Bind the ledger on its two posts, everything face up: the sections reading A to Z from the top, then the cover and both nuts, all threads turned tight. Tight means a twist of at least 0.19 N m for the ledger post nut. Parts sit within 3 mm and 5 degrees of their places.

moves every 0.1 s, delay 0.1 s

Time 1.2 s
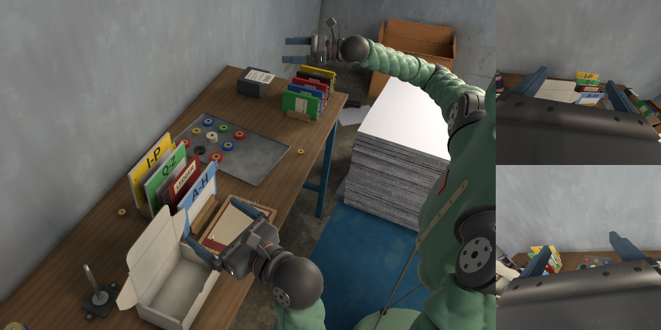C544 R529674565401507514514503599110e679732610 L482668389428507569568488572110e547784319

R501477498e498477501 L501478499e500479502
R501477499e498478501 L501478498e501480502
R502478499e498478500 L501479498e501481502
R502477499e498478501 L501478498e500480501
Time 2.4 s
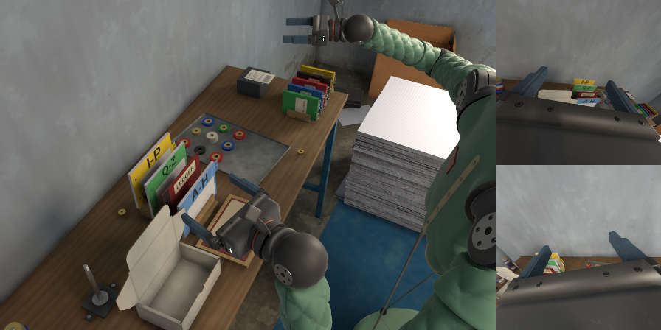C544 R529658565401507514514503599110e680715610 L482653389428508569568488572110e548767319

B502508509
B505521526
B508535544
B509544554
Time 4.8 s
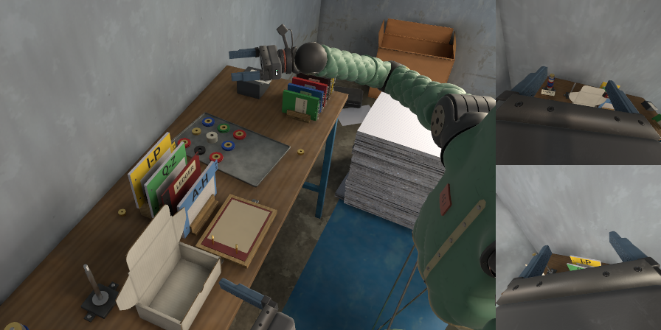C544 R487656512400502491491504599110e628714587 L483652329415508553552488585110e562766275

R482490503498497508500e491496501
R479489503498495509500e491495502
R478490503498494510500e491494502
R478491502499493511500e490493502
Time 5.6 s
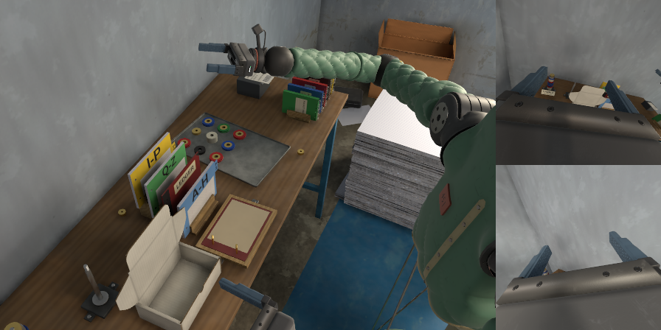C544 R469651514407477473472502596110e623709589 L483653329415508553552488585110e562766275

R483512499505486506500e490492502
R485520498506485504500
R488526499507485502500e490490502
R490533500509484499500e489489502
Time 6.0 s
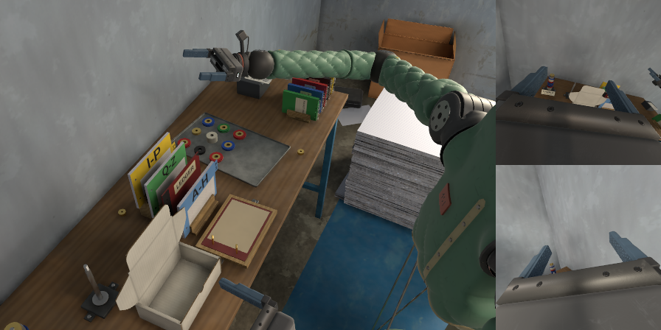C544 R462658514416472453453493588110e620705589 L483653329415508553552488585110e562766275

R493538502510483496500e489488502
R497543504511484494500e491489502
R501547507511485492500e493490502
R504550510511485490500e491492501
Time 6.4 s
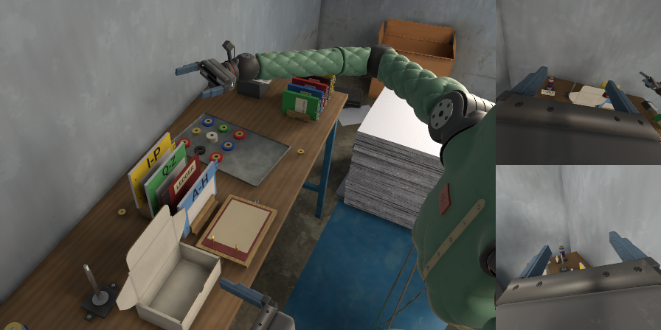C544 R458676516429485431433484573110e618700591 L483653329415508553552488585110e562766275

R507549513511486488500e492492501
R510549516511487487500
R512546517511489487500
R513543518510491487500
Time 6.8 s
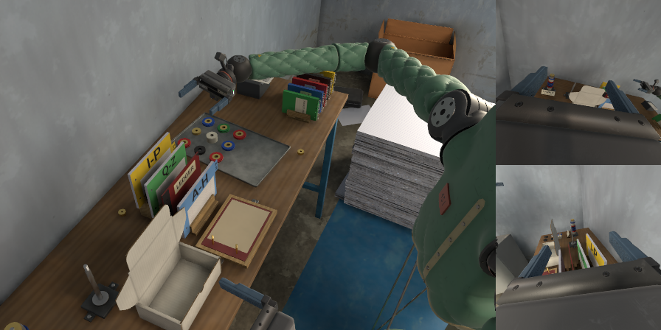C544 R461697522443508418418487556110e617695592 L483652329415508553552488585110e562766275

R513538519509492488500
R513533518508493489500
R512526515507495490500
R510520512505497492500
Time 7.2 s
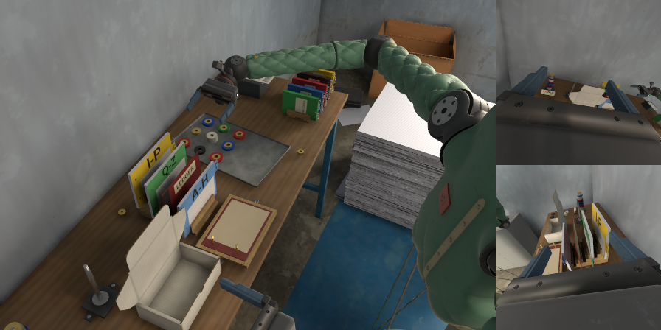C544 R465713530455527415411495545110e616692592 L483652329415508553552488585110e562766275

R508514509504497494500
R506507505
R503502501501499499500
hold
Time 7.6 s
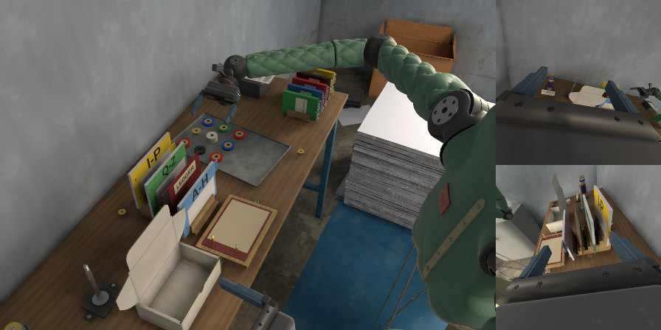C544 R468719534461534414409500542110e616691592 L483652329415508553552488585110e562767275

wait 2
R502498499
hold
R502497498
R503496497
hold
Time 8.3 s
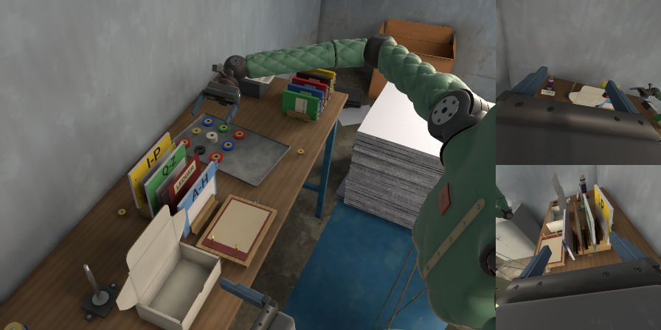C544 R468719534461534414409500542110e616691592 L483652329415508553552488585110e562767275

hold
hold
R490514493494500503460
R479530487487500506460
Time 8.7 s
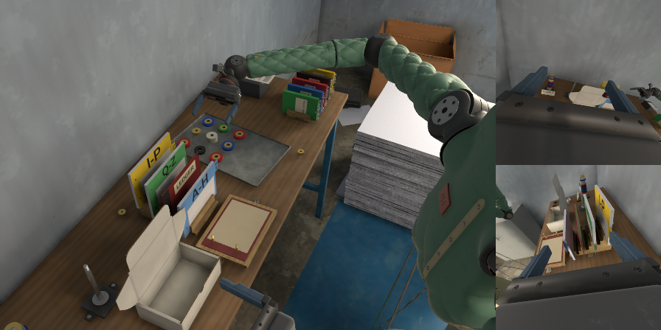C544 R468719533461533414409500542110e617691592 L483652329415507553552488585110e562767275

R473541484484500507460
R472539484484500508460
R475533479486500507462
R477524474489500505500e471546473
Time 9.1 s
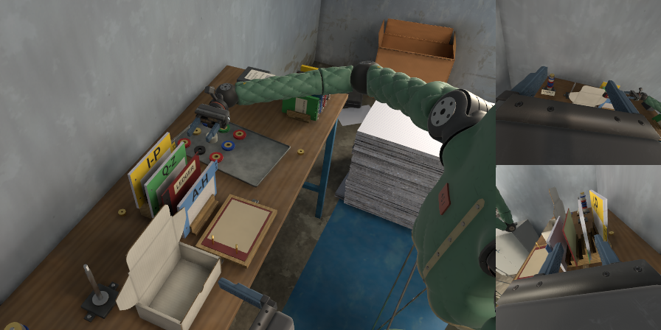C544 R455737526459507409409500541040e605719582 L483653330415508553552488585110e562766275

R481512469494500503500
R484504466
R484499465
R486499467500501500500
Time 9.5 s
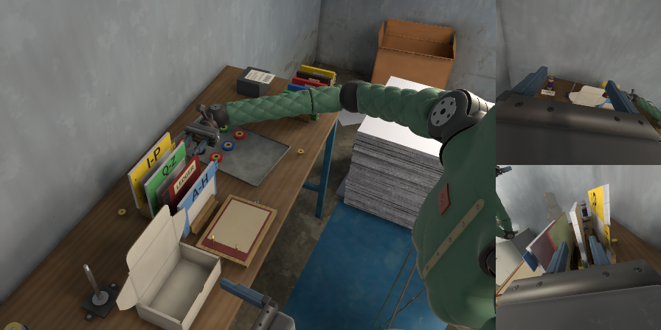C544 R449741514459500409409500541040e598727576 L483652329415507553552488585110e562766275

R492499478
R498498492
hold
R501498500500500500460
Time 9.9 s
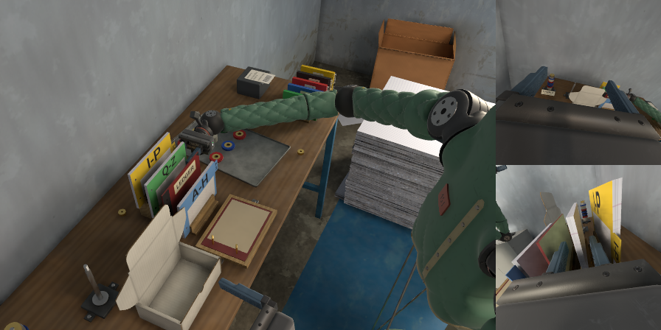C544 R445741507458500409409500542040e594730573 L483652330415508553552488585110e562766275

hold
R501498499
hold
hold
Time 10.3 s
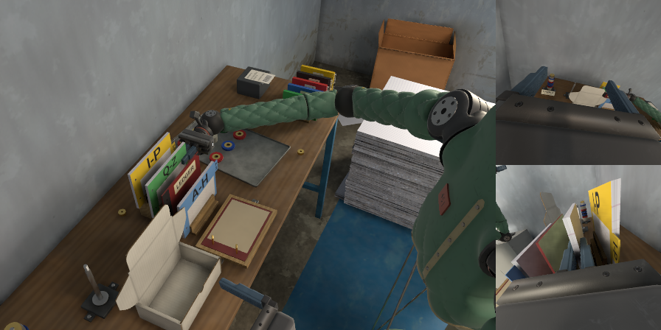C544 R445741507458500409409500542009e594730573 L483653329415508553552488585110e562766275

hold
R503494499
R502475499
R503453499499499499500
R504443502497500494500e495475511
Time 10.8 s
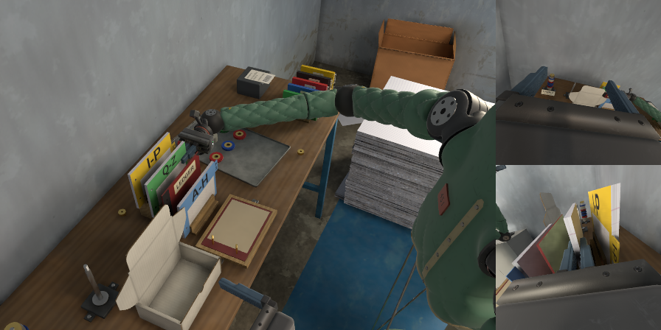C544 R445736507458501409409500542009e594726576 L483653330415508553552488585110e562766275

R506446506494500489500e497472512
R506452510493500485500
R508458509492500483500
R512465506492500483500
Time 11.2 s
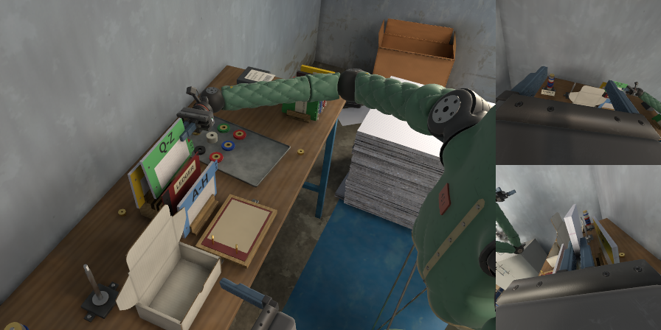C544 R447717510458501409410515541009e595715580 L483652329415507553552488585110e562766275

R517474502492500483500
R523486495492501483500
R529496491492501482500
R535508485492500482500
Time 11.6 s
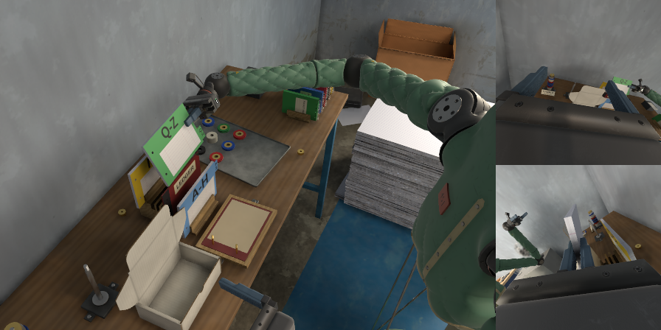C544 R453707511458502409418542539009e601705586 L483653329415508553552488585110e562766275

R538514482492500483500
R540517480492500483500
R540517480492500483500
R539518480492500483500
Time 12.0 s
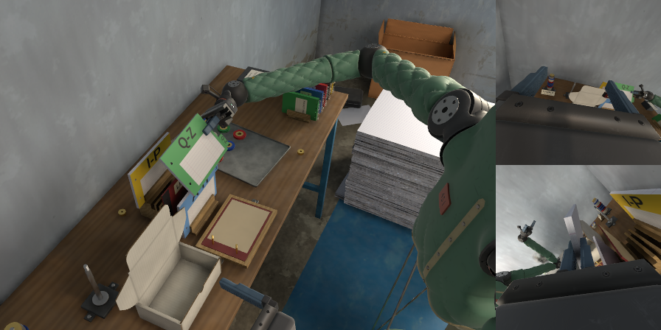C544 R468712505458503409433566533009e613698590 L483652329415507553552488585110e562766275

R538520480492501482500e516486505
R535524481492501482500e511490503
R530528482492500482500
R524532483492500483500
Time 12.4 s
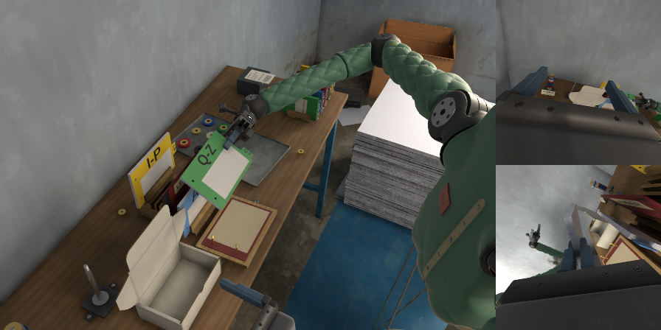C544 R483722497458504409453585525009e621691593 L483652329415507553552488585110e562767275

R519538483492500482500
R515541484492501483500
R512545484492501483500
R510546485492501483500
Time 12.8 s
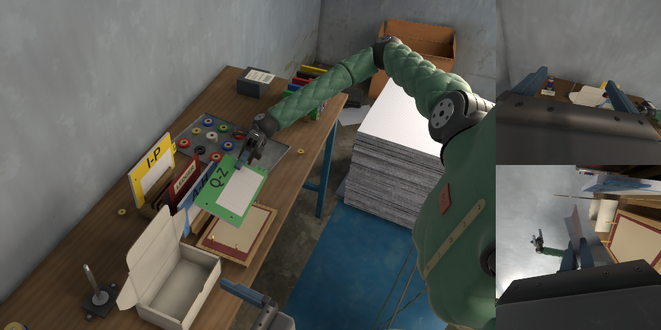C544 R492738490458505409477596515009e623694592 L483653329415508553552488585110e562766275

R509543485493500483500
R507532489495500487500
R504517493497500493500
R503506497
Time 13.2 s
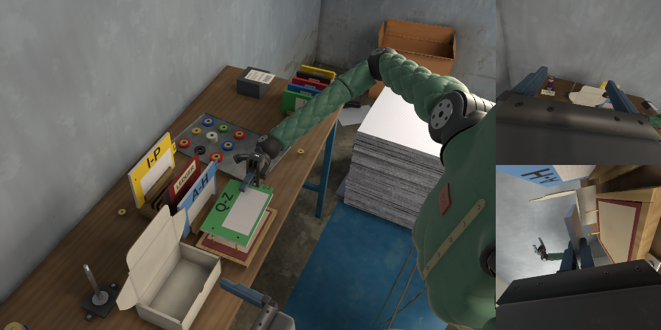C544 R495757485459506409501600506009e620704590 L483653329415508553552488585110e562766275

hold
R501497500499501500500
hold
R501498499
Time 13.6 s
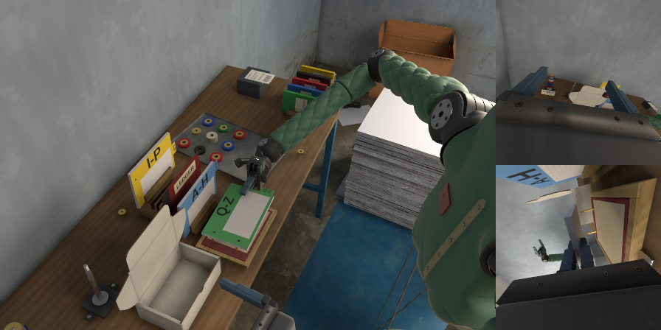C544 R495758484459506409503600505009e621704590 L483652329415507553552488585110e562766275

hold
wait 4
R500498499
hold
hold
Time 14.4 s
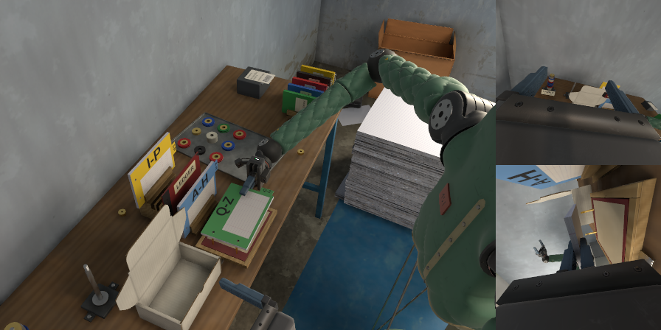C544 R495758484458506409503600505009e621704590 L483652329415507553552488585110e562766275

hold
R499501499499500501500
R498504499499501501500
R499506499
R500506500
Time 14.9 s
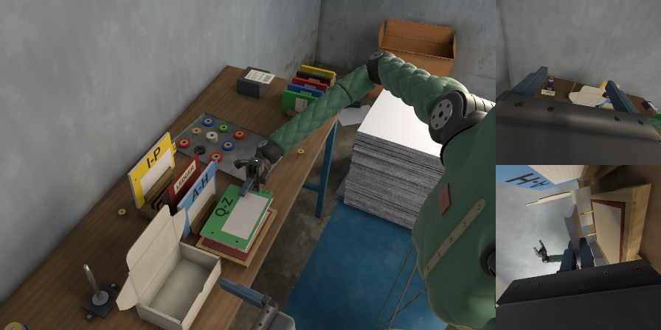C544 R494760484458505410502600504009e620706589 L483653329415508553552488585110e562766275

R501507499
R501507499
R501504499500500500500
R501500500501500500500
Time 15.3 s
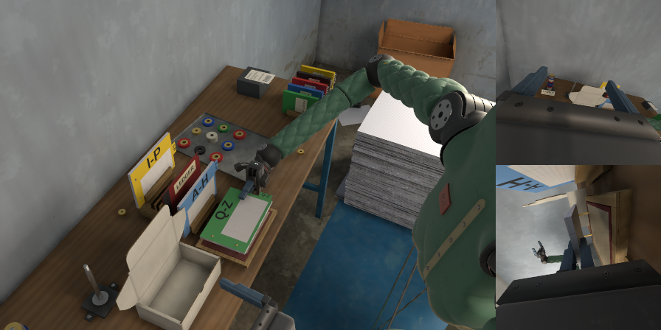C544 R494764484458505410502600505009e620708588 L483653329415508553552488585110e562766275

R500498500
R500498499501500500500
hold
R501498498
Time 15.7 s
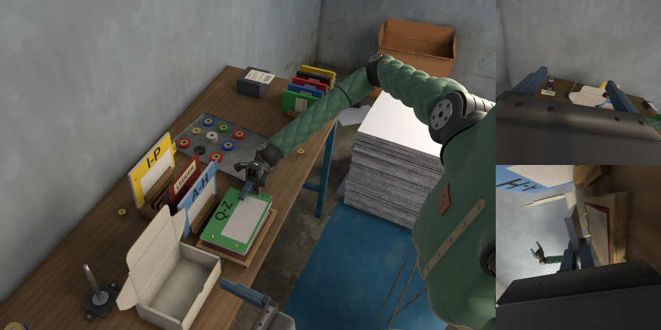C544 R494764484458507410502600507009e619708588 L483652329415508553552488585110e562766275

R502498498500500499500
R503498498
R502498499500500500500
hold
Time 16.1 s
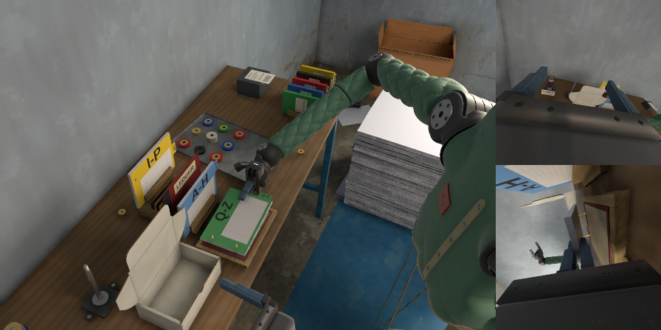C544 R494764484458508410504600507009e620707589 L483652329415508553552488585110e562766275

R500498500
hold
hold
hold
R501498499501500500500
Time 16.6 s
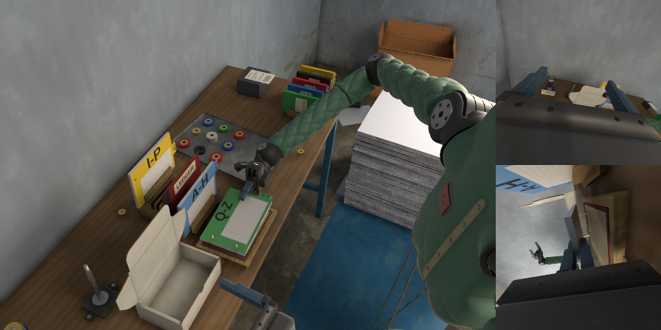C544 R494764484458508410503600507009e619707589 L483653329415508553552488585110e562766275

R501498498502500499500
R501498498502500499500
R501499499502500499540
R501499499501500500540
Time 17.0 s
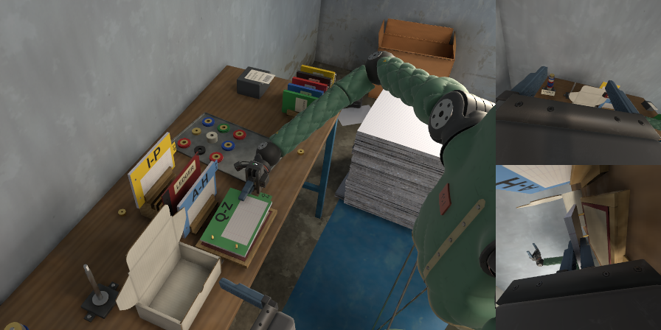C544 R494764484458512410505599511009e619706589 L483652329415507553552488585110e562766275

R501498499500500500540
R501498499500500500540
R501498500500500500523
hold
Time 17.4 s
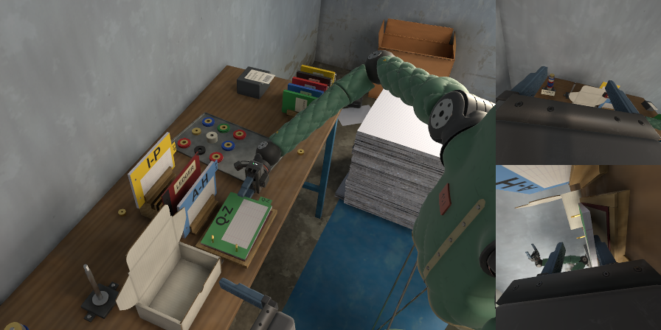C544 R494764484458513410505599512057e619705589 L483652329415508553552488585110e562766275

R502498501
R507498512e502493502
R513497524e509483506
R518492535
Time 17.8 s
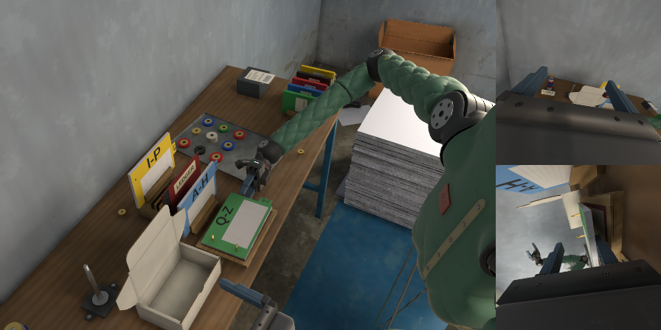C544 R496764488458512410505599511057e620704590 L483653329415508553552488585110e562766275

R519486539500500502495
R507480538502499507500
R493479532504498512490
R482480526506498516500
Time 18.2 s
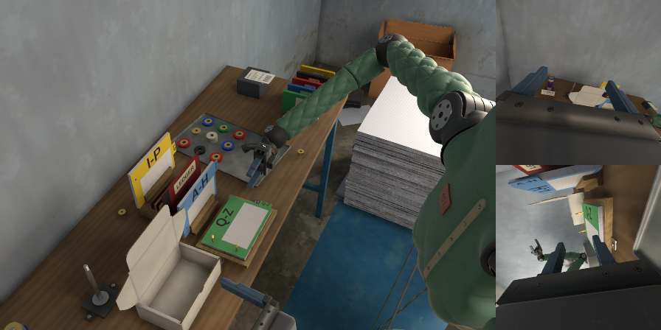C544 R500758503458511410499599513047e626692593 L483652329415507553552488585110e562766275

R476483519506498518496
R475485515506498519500
R475485514506498519500
R475486514507498518500
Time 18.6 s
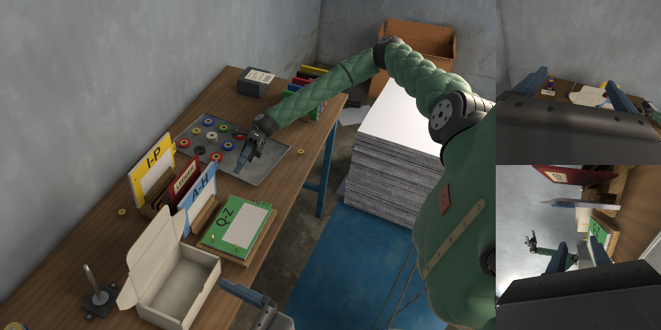C544 R490752512458508410473594521043e625693593 L483653329415508553552488585110e562767275

R475487512507498518497
R474488510507499518500
R474490509507499518500
R474489509507499518500
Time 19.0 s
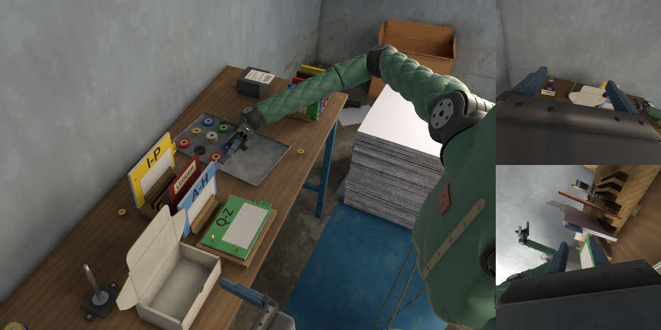C544 R477747518459506409446579530040e618702590 L483653329415508553552488585110e562767275

R474489508507500518500e481518492
R475490508507500518500
R474490509507500518500
R475491508507499518500
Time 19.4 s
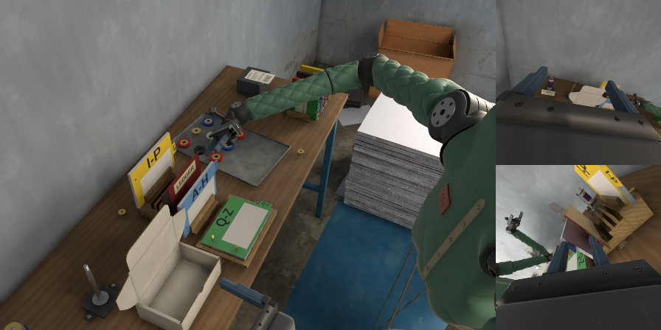C544 R467744521458504409430562535040e613707588 L483652329415508553552488585110e562766275

R474490508507499518500
R474489508507500518500
R475489507507500518500
R475489508508500518500
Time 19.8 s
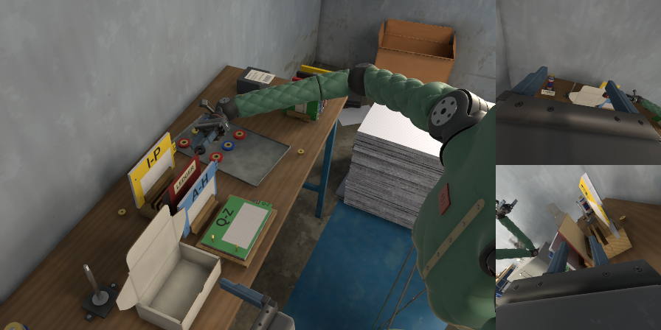C544 R456741525458502409416537540040e605714584 L483653329415508553552488585110e562766275

R475490508508500518500
R475490508507499518500
R476490507506499517500
R482493505505500512500
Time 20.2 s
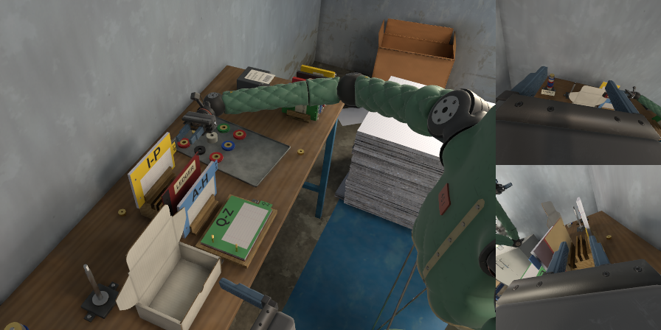C544 R445737529459501409409510541040e595720578 L483652329415508553552488585110e562766275

R491495503503500507500
R497496501
hold
hold
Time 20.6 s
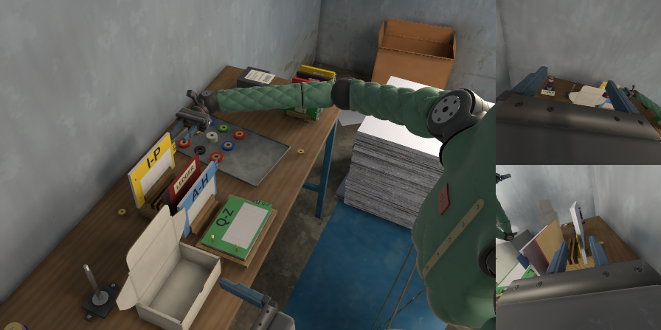C544 R441736530459500409409500541040e590723575 L483652329415508553552488585110e562766275

hold
hold
R492498480e486503493
R484498462
R481498455
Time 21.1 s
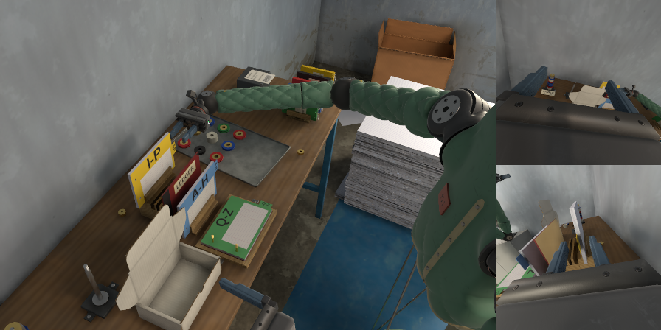C544 R438736525459500409409500541040e587724574 L483652329415507553552488585110e562766275

R484498463
R491498478
R498498491500501500500
hold
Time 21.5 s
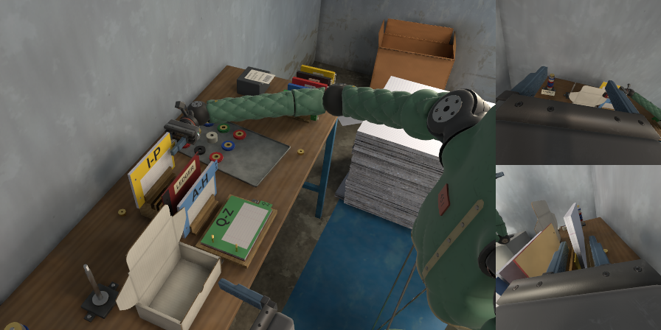C544 R433736513459500409409500541040e582726571 L483653329415508553552488585110e562766275

R502498500501500501460
hold
R501498499500500500500
R501498499
